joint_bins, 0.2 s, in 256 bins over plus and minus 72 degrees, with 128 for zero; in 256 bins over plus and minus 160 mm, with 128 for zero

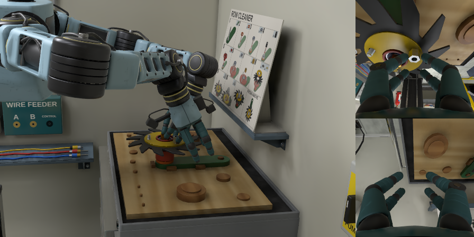R joints 91 68 -101 127 62 -69 -25, 475 -239 178, 42 0 -91, 0 100 0, 42, tips 19 -29 131, 19 29 131, -19 28 131, -19 -29 131. L joints 74 5 -81 62 91 -101 149, 449 -7 134, -38 0 -93, 2 -100 -1, 23, tips 19 20 131, 19 -19 131, -19 -20 131, -19 19 131. Torso joints 900. Base. Camera 217 -1198 563, 19 93 -30, 98 -19 4

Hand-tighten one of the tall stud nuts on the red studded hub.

128 128 128 128 128 128 128 94 128 128 128 128 128 128 128 128 128 128 128 128 126 132 131 133 128 132 145 29 127 123 128 128 132 128 128 132 128 128 124 128 128 128 128 128
